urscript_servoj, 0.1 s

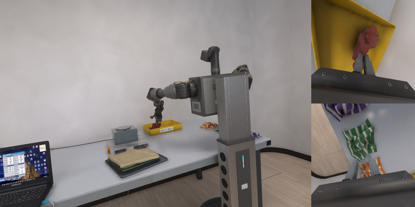R joints 112 44 -120 134 -68 2 -4, 397 -288 192, 0 1 -100, 0 100 1, 30. L joints 89 21 -123 61 -35 -14 48, 777 276 99, 60 4 -80, 80 6 60, 6. Torso joints 759. Base. Camera -1089 790 545, 96 -27 -12, -28 -95 -11
servoj([1.9602, 0.7652, -2.0987, 2.3380, -1.1948, 0.0277, -0.0680]) # right
rq_move(186) # right
servoj([1.5466, 0.3715, -2.1389, 1.0600, -0.6176, -0.2364, 0.8377]) # left
rq_move(241) # left
set_torso([0.759])
set_base([0.000, 0.000, 0.0000])

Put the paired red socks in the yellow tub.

servoj([1.9600, 0.7654, -2.0986, 2.3371, -1.1947, 0.0278, -0.0689]) # right
servoj([1.5209, 0.3488, -2.1312, 1.0069, -0.6760, -0.1527, 0.8316]) # left
rq_move(242) # left
set_base([0.000, 0.000, 0.0004])
